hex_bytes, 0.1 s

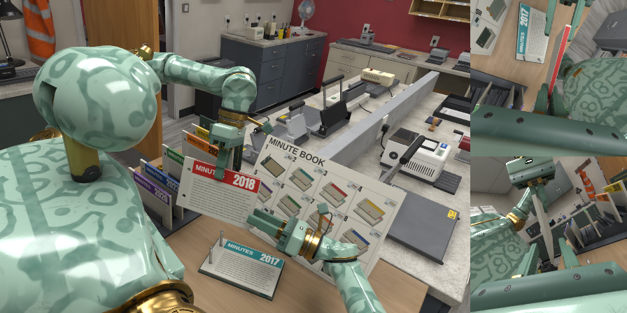R 91 509 586, -90 -13 42, 35 36 86, 40. L 1 435 649, -14 94 -31, -35 -34 -87, 7. Base. Camera 715, 4 51 86, 100 -8 0

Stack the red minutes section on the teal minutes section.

8027F8807800800800A2280D809805800800800FFF800800800
